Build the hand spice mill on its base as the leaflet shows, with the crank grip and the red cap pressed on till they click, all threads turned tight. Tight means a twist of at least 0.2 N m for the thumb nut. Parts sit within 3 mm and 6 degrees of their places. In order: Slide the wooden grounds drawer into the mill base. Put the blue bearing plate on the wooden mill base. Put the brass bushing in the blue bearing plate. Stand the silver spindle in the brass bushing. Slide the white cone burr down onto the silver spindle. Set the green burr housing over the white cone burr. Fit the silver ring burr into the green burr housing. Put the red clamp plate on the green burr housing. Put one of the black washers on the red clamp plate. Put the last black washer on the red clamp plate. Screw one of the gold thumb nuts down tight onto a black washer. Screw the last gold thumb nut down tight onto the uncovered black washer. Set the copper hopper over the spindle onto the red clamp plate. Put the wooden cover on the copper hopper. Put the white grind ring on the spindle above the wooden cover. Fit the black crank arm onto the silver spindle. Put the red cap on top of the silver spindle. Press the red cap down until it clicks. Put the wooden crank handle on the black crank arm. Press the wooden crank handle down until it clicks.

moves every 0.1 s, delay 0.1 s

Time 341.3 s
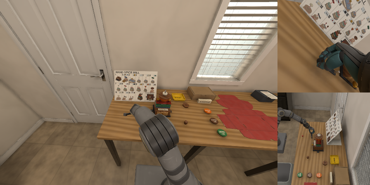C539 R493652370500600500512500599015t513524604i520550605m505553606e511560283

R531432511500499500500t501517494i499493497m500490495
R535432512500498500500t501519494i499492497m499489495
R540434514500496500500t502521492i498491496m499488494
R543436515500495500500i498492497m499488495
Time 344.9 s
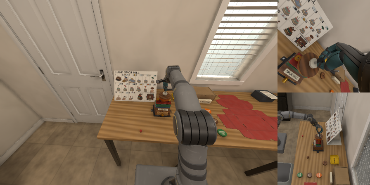C539 R546601389512599499509500600015t512524604i520550605m505553606e532555286

R500507501500505500500
R500507501500507500500
R501507500500508500500
R501507500500509500500
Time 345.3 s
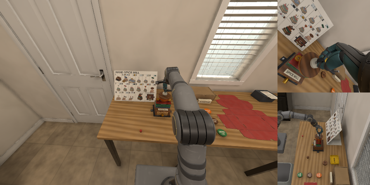C539 R546603390512599498514500599015t512524605i520550605m505553606e532555286

R501507500500508500500
R500508500500506500500
R500508500500504500500
R500508500
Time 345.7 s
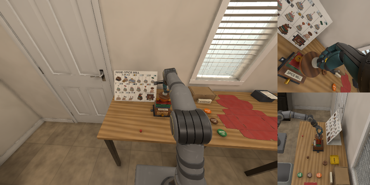C539 R546605390511599497522500598015t512524605i520550605m505553606e530556287

hold
hold
hold
R501501500
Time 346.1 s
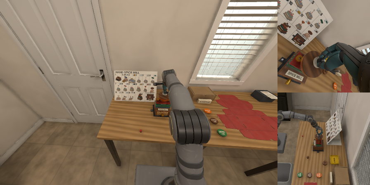C539 R546607390511599497524500597015t512524605i520550605m505553606e530556287

hold
Ri500496499m499490495
Rt502512496i500497499m499492496
Rt501505499i500499500m500497499
Rt500499500i499500500m501500500
